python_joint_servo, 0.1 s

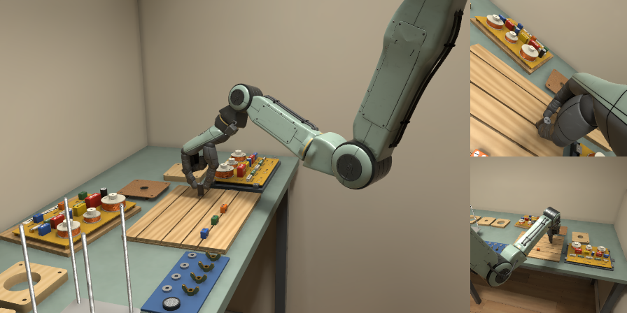R joints 20 12 100 17 -79 -26, 624 -117 58, 0 0 -100, 99 14 0, 4, tips 20 40 148, 22 72 150, 8 54 76, -13 50 69. Torso joints 669. Camera 57 906 503, 39 -87 -30, -91 -41 -1
arm.servo_j([0.348, 0.211, 1.749, 0.292, -1.383, -0.456])
arm.gripper.move(0.004)
arm.move_thumb(0.020, 0.040, 0.148)
arm.move_index(0.022, 0.072, 0.150)
arm.move_middle(0.008, 0.054, 0.076)
arm.move_ring(-0.013, 0.050, 0.069)
torso.move(0.669)

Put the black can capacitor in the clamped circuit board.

arm.servo_j([0.358, 0.236, 1.811, 0.294, -1.472, -0.438])
arm.gripper.move(0.000)
arm.move_thumb(0.021, 0.050, 0.146)
arm.move_index(0.023, 0.062, 0.147)
arm.move_ring(-0.013, 0.052, 0.067)
